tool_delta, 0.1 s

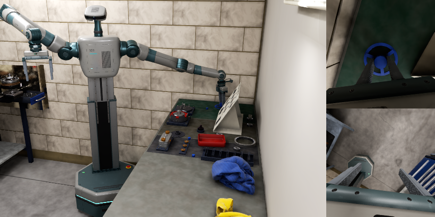R -742 465 1808, 0 100 0, -97 0 -24, 128. L 508 854 2471, 11 99 3, 28 0 -96, 41. Base. Camera 880, 0 34 94, 100 -1 0

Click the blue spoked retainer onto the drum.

R500500500 L501500493500500500490 B500500500
